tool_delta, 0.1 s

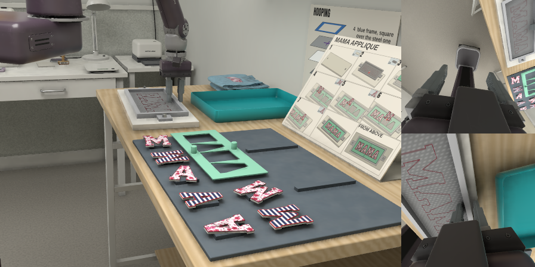R -73 351 1405, -1 100 -1, 96 1 27, 26. L -436 58 1332, 0 100 0, 95 0 -31, 94. Base. Camera 386, 1 32 95, 100 -3 0

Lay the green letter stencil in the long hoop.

R500500484500500500504 L500500500500500500500 B500500500
